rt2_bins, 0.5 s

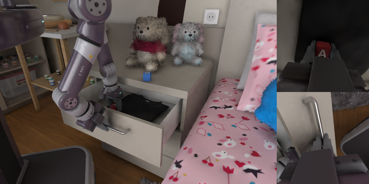R 321 -69 536, 47 34 -82, -58 -58 -57, 10. L 383 159 475, 9 10 -99, 71 -70 0, 39. Camera 323 -654 968, 20 87 -45, 97 -23 -2

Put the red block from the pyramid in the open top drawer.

0 128 128 128 128 128 128 254 128 128 128 128 128 128 100
